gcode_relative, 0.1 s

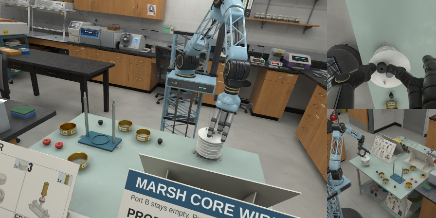R 657 272 170, 0 0 -100, 97 -22 0, 24, tips 0 -24 175, 30 104 173, 0 23 178, -30 107 170. Base. Camera 1526 152 619, -89 -17 -43, -24 96 11

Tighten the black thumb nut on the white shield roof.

G91 G1 X0.0 Y0.0 Z0.0 A0.0 B0.0 C10.1 S25.0
M100 (index) 0.0 3.4 -1.4
M100 (middle) 0.0 2.1 0.1
M100 (ring) 0.0 2.2 -2.1
